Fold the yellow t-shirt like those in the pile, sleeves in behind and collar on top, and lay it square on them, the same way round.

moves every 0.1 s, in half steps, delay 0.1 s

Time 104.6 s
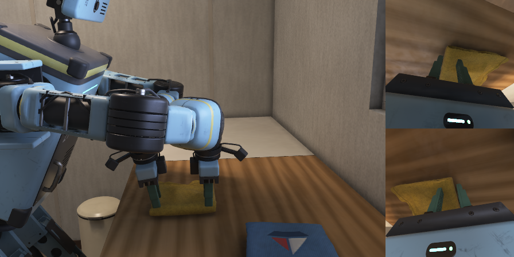C513 R504603482499598518502518402033e474532404 L472603480515597518495482598033e477543546

R499520502 L499520497e499504497
R499522502 L498520499
R500520500 L499520497
R501516498 L499518497
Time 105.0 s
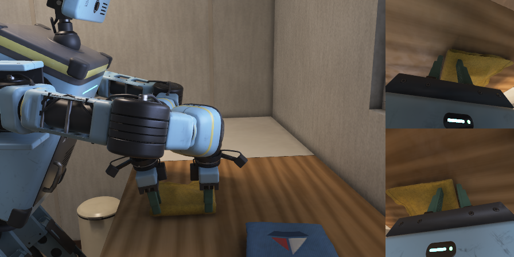C513 R504608483499598518502518402033e474534405 L472607480515597518495482598033e477545545

R500514500 L498514499
R500508500
R500504500 L500502500
hold
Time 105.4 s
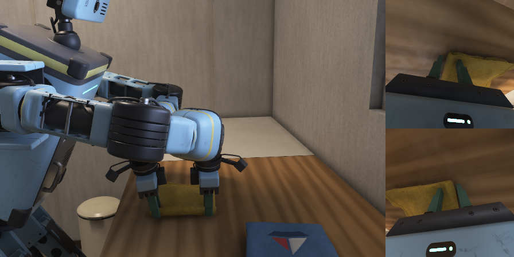C513 R504610483499598518502518402033e474536405 L472609479515597518495483598033e476546545

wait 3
R500502500 L500502500
R500504500 L502504501
L502506501
hold
R500504500 L500504500
